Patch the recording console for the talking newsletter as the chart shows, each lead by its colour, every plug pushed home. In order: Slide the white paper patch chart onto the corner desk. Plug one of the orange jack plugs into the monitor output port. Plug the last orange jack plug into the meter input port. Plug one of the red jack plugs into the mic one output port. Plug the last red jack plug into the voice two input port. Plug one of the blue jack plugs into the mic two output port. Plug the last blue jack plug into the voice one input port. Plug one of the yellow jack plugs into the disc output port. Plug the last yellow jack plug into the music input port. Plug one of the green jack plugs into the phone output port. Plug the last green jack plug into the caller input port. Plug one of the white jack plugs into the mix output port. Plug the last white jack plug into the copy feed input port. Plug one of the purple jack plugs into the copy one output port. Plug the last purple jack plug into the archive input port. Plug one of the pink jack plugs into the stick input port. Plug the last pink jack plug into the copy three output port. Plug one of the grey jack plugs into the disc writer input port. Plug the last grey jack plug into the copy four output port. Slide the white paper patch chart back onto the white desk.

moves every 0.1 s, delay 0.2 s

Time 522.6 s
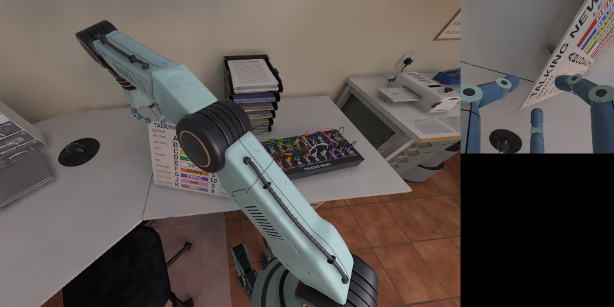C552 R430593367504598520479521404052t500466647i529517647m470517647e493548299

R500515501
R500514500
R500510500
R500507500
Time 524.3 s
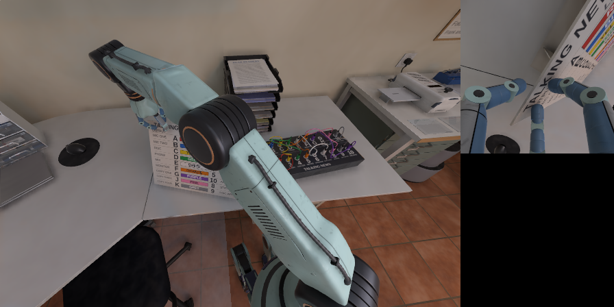C552 R430601367504598520479521404031t500477647i519512647m478513647e495546298

Rt500506500i496497500m505497500
Rt500505500i496497500m505497500
Rt500501500i495496500m505497500
Rt500500499i495496499m505496499
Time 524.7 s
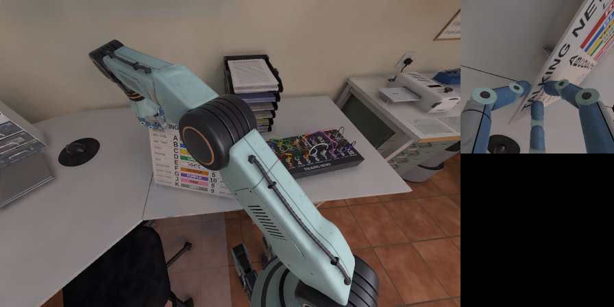C552 R430601367504598520479521404020t500482647i515509647m484510647e495546298

Ri494495499m506495499
Ri494495499m505496499
Ri494496499m505496499
Ri494495499m505496499
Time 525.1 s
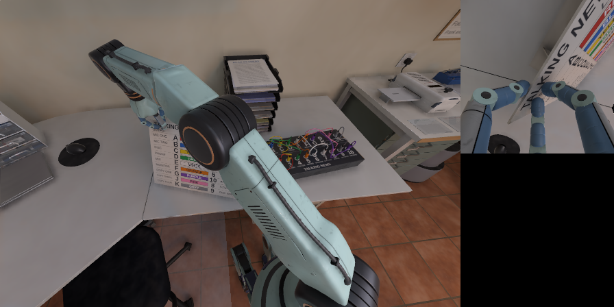C552 R431601367504598520479521404015t500481647i511507648m489508647e495546298

Ri494495499m505496500
hold
Rt500505498i496496497m502498498
Rt500508496i492494494m506495495
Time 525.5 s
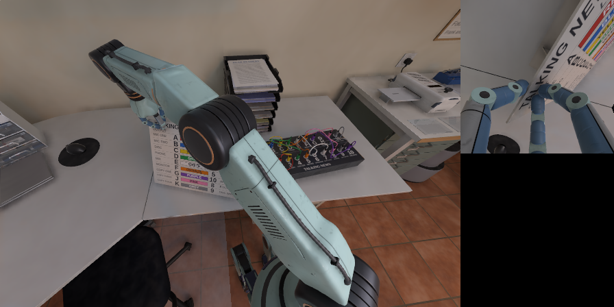C552 R430601367504598520479520404010t500479648i507506648m492506648e495546298

Rt500512495i488492491m510493492
Rt500512495i488491492m511493493
hold
hold
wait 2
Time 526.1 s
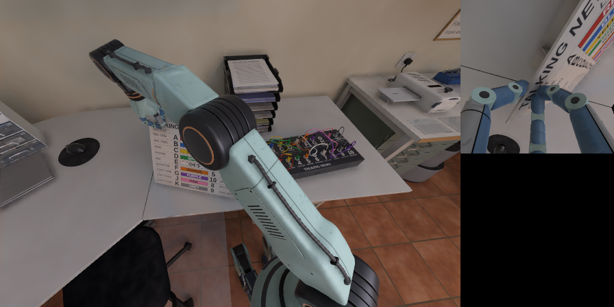C552 R431601367504598520479520404008t500480647i505505647m493505646e495546298

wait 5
R500500500
R500500498501499499500
R500500495500498500500
R500501491500497500500
R501501488500496500500
R501501485499494500500
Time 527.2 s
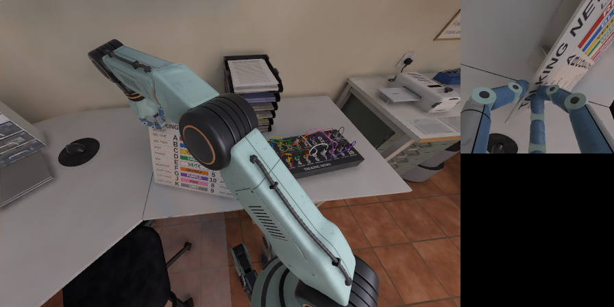C552 R431601365504598519482520404007t500480647i505505647m493504646e496544297

R501501483499494500500
R501500482499494500500
R501500481499493500500
R502501482499493500500
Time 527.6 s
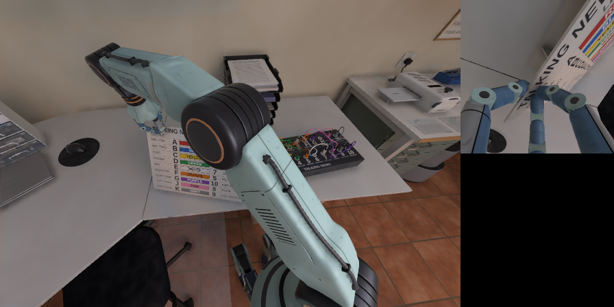C552 R431601357502598518491518402007t500480647i504505647m493504646e499537293

R502501482499493500500
R501501482499493500500
R500501482499493500500
R501501484499494499500
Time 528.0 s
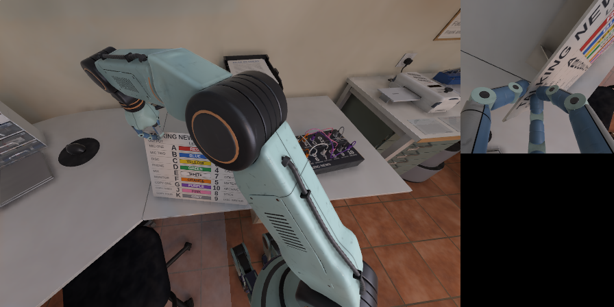C552 R431601349499599516501516401007t500480647i504505646m493503646e503532289

R501501485499495499500
R501501488499496500500
R500501490499496500500
R500501493
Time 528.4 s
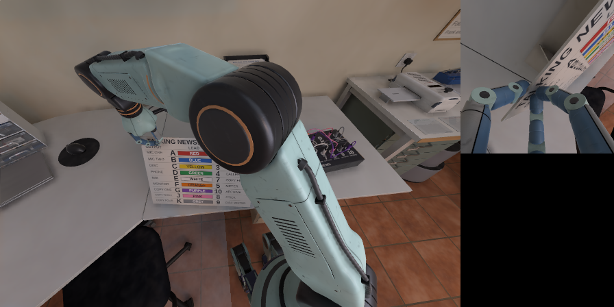C552 R432601343499599515509515401006t500481647i504504646m492503646e505528286

R500501496500498500500
hold
hold
R500501500
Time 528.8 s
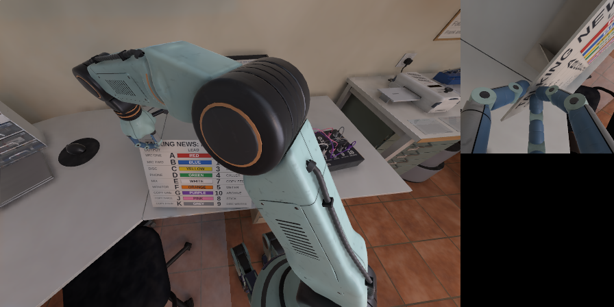C552 R432601341498599514512514402006t500481647i503504646m492503646e506527285

hold
R500501500500501499500i491493494m511495494
R500501500500503499500t500503497i500498497m502500497
R500501501501505500500t500490500i518508501m486510501
R501501501501506500500t500480500i529515501m475516501
R501500500500506500500t500479500i531516501m475516501
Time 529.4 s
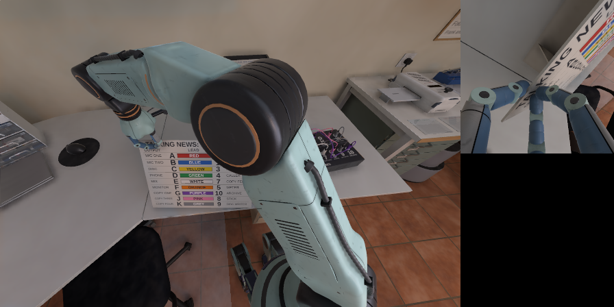C552 R432602341499599514508514401010t500480646i506505645m491504645e505528285

R500499500500506500500t500487500i520511500
R499498501501506500500i509505500m492505500
R499494501i502501500
R500488500500501500500
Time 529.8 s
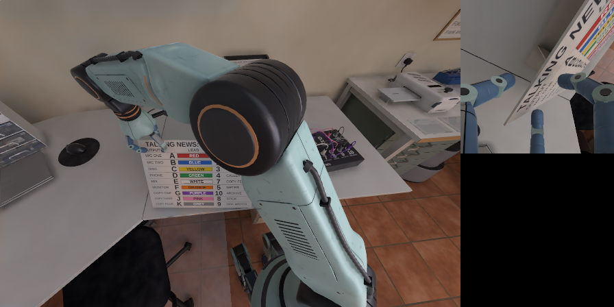C552 R432601341500599514499514401063t500460647i534520647m467519646e505528285

R500481499t500501500
R500476500
R503474500
R507472499
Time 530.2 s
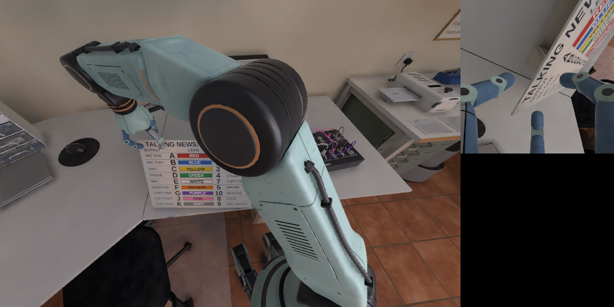C552 R432594341500599514498514401064t500460647i535520647m466520647e505527285

R514473498
R521476497
R528479497
R533482496
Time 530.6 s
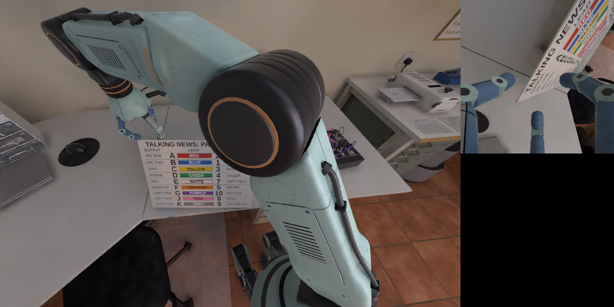C552 R438582340500599514498514401064t500460647i535520647m466520647e510523282

R538484496
R542487495
R545490495
R548491494
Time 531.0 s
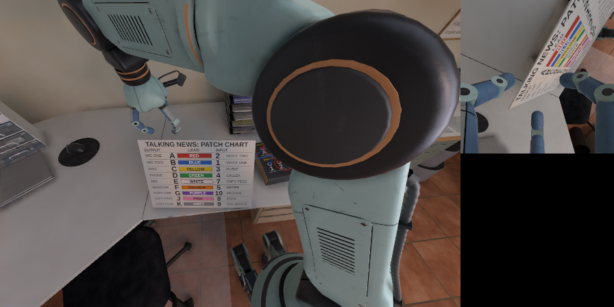C552 R454575338500599514498514401064t500460647i535520647m466520647e524515276

R549493494
R551494493
R552496493
R551497494
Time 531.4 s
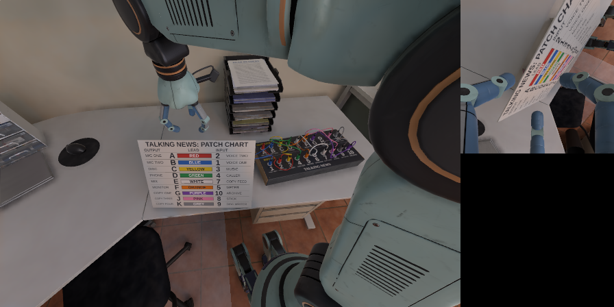C552 R476572335500599514498514401064t500460647i535520647m466520647e539509266

R547498495
R541499495
R533500496
R524500497
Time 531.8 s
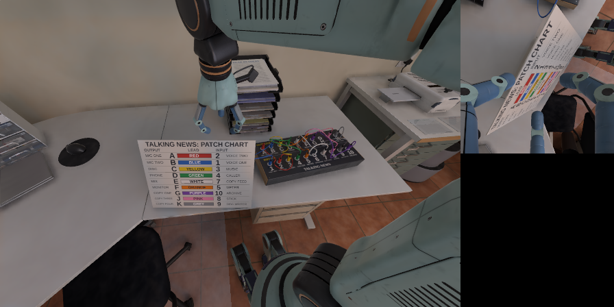C552 R497571333500599514498514401064t500460647i535520647m466520647e550506254

R513500499
hold
R500500500
hold
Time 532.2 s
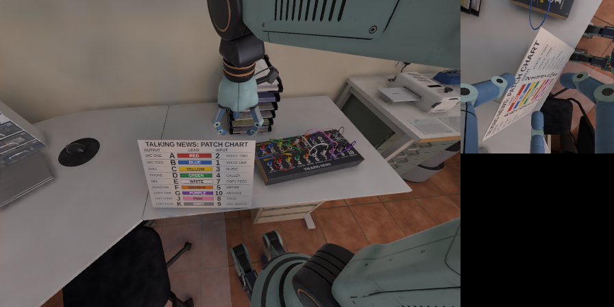C552 R503571332500599514498514401064t500460647i535520647m466520647e551506250

hold
hold
hold
hold
